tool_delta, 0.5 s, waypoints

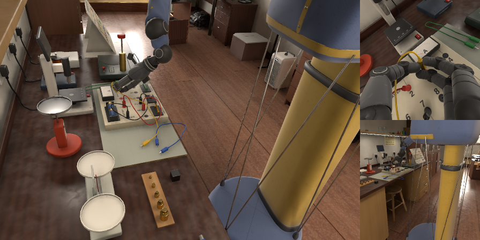R -220 581 990, -71 70 5, 34 27 90, 0, tips 0 -10 158, 15 14 161, -15 1 156. Base. Camera 1431, 5 59 81, 100 -9 0

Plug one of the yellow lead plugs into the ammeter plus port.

R489503505496516509500t500511493i500485493m500498499
